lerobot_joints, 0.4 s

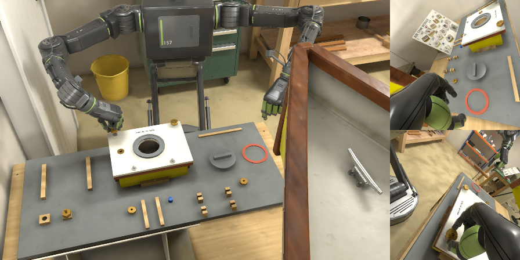R joints 86 55 -82 79 123 -85 -75, 484 -262 150, 0 1 -100, -16 99 1, 9, tips 14 31 124, 15 64 125, 7 45 63, -10 43 56, -22 42 51. L joints 110 69 -105 99 110 -56 -21, 497 295 191, 1 0 -100, -68 73 -1, 22, tips 15 -21 124, 15 -73 125, 7 -43 74, -10 -40 66, -21 -39 60. Torso joints 375. Base. Camera 1475 -74 1095, -71 7 -70, 9 100 1
{"right_j1.pos": 86.3, "right_j2.pos": 54.5, "right_j3.pos": -81.8, "right_j4.pos": 79.2, "right_j5.pos": 123.0, "right_j6.pos": -84.7, "right_j7.pos": -75.3, "right_grip.pos": 9, "right_thumb_x.pos": 14.5, "right_thumb_y.pos": 30.5, "right_thumb_z.pos": 123.9, "right_index_x.pos": 15.2, "right_index_y.pos": 64.5, "right_index_z.pos": 125.0, "right_middle_x.pos": 6.7, "right_middle_y.pos": 44.7, "right_middle_z.pos": 62.5, "right_ring_x.pos": -10.5, "right_ring_y.pos": 42.9, "right_ring_z.pos": 55.9, "right_little_x.pos": -22.2, "right_little_y.pos": 42.0, "right_little_z.pos": 51.1, "left_j1.pos": 110.0, "left_j2.pos": 68.6, "left_j3.pos": -105.5, "left_j4.pos": 98.8, "left_j5.pos": 109.9, "left_j6.pos": -56.3, "left_j7.pos": -21.2, "left_grip.pos": 23, "left_thumb_x.pos": 15.3, "left_thumb_y.pos": -20.9, "left_thumb_z.pos": 124.3, "left_index_x.pos": 14.9, "left_index_y.pos": -73.1, "left_index_z.pos": 125.4, "left_middle_x.pos": 6.7, "left_middle_y.pos": -43.1, "left_middle_z.pos": 74.3, "left_ring_x.pos": -9.7, "left_ring_y.pos": -40.1, "left_ring_z.pos": 66.1, "left_little_x.pos": -21.0, "left_little_y.pos": -39.4, "left_little_z.pos": 59.8, "t1.pos": 374.5, "forward.pos": 0.0, "left.pos": 0.0, "turn_left.pos": 0.0}

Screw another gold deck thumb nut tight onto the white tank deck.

{"right_j1.pos": 85.5, "right_j2.pos": 54.7, "right_j3.pos": -81.8, "right_j4.pos": 79.5, "right_j5.pos": 122.7, "right_j6.pos": -84.1, "right_j7.pos": -75.7, "right_grip.pos": 0, "right_thumb_x.pos": 15.4, "right_thumb_y.pos": 46.4, "right_thumb_z.pos": 118.9, "right_index_x.pos": 17.6, "right_index_y.pos": 49.1, "right_index_z.pos": 120.0, "right_middle_x.pos": 6.7, "right_middle_y.pos": 44.8, "right_middle_z.pos": 62.5, "right_ring_x.pos": -10.2, "right_ring_y.pos": 42.3, "right_ring_z.pos": 56.0, "right_little_x.pos": -21.5, "right_little_y.pos": 41.2, "right_little_z.pos": 51.1, "left_j1.pos": 110.0, "left_j2.pos": 68.6, "left_j3.pos": -105.5, "left_j4.pos": 98.7, "left_j5.pos": 109.9, "left_j6.pos": -56.3, "left_j7.pos": -21.2, "left_grip.pos": 23, "left_thumb_x.pos": 15.0, "left_thumb_y.pos": -20.2, "left_thumb_z.pos": 124.3, "left_index_x.pos": 14.9, "left_index_y.pos": -72.8, "left_index_z.pos": 125.4, "left_middle_x.pos": 6.6, "left_middle_y.pos": -43.1, "left_middle_z.pos": 74.5, "left_ring_x.pos": -9.7, "left_ring_y.pos": -40.6, "left_ring_z.pos": 65.5, "left_little_x.pos": -20.8, "left_little_y.pos": -39.4, "left_little_z.pos": 59.9, "t1.pos": 374.5, "forward.pos": 0.0, "left.pos": 0.0, "turn_left.pos": 0.0}
